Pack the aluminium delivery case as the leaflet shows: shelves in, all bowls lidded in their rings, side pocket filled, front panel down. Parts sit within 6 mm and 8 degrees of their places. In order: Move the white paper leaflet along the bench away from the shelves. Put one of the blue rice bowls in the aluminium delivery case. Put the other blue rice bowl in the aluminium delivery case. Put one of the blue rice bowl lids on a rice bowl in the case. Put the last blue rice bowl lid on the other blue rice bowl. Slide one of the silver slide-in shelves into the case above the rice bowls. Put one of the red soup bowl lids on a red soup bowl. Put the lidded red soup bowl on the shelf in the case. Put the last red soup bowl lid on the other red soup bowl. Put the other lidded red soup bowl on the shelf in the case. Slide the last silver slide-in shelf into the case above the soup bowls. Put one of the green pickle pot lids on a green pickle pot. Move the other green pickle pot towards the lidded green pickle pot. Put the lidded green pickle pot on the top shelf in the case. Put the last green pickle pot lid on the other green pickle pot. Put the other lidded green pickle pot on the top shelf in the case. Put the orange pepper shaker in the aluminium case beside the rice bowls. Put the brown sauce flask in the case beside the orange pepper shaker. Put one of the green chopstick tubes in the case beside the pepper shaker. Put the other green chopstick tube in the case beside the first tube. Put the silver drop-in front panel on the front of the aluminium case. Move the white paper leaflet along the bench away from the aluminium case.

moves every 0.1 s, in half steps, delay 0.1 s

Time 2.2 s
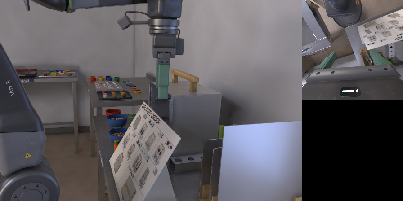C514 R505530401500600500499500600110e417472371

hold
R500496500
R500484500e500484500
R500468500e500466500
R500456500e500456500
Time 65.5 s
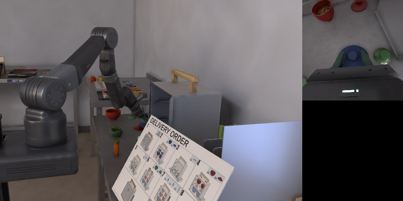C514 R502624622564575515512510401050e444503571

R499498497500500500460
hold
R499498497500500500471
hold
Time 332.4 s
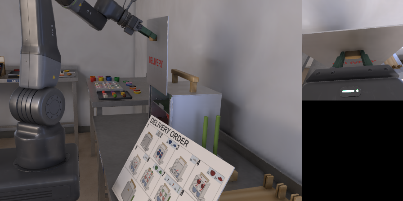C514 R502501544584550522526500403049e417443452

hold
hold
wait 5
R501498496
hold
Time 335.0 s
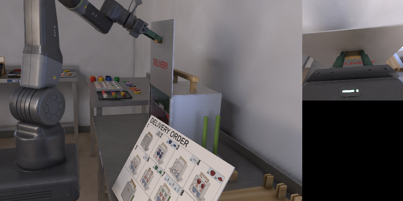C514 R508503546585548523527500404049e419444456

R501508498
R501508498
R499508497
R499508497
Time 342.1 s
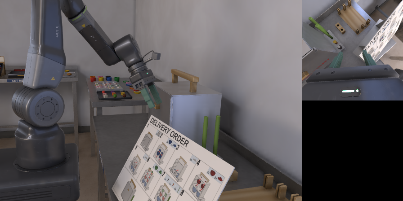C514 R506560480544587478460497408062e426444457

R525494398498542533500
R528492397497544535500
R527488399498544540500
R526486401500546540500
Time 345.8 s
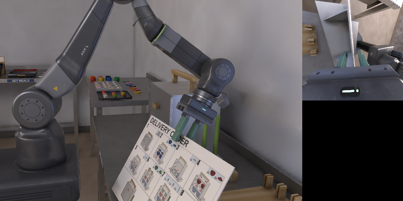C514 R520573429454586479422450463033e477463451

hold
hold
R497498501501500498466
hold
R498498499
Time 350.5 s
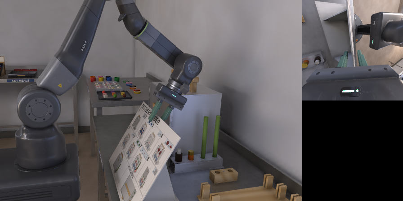C514 R504574474452587487417450477029e466459469

hold
R504488501
R512474502
R518464504
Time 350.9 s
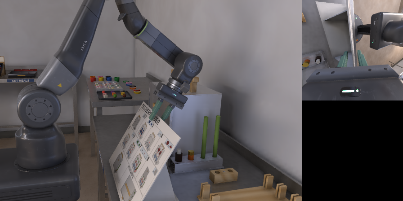C514 R504572475452587487416450477029e465459469

R518460504
R514456503
R504450501
R480440497
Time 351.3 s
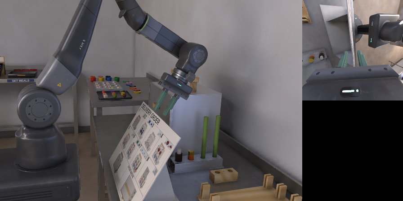C514 R508563476452587487416450477029e463457468

R457430490
R446430484499500502500
R449440483499500504500
R460456487499500502500
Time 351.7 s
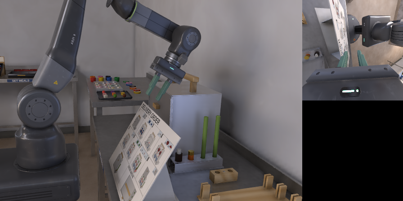C514 R499549473452587487416450477029e452451463

R473468492501500498500
R484484496
R494494498
hold
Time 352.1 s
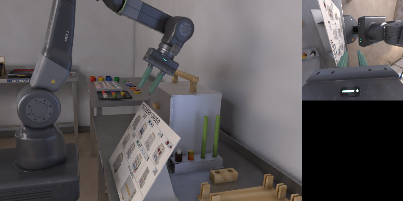C514 R495543472452587487416451477029e443448459

R500500500
hold
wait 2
R500500500
hold
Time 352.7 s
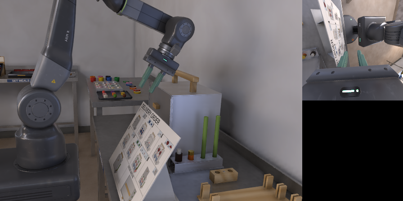C514 R495543472452587487416450477029e444448459

hold
hold
hold
hold
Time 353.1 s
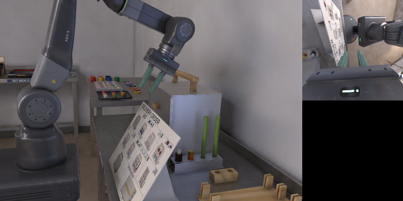C514 R495543472452587487416450477029e444448459

hold
hold
hold
hold
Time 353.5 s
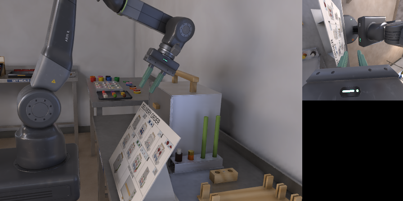C514 R495543472452587487416450477029e444448459

done
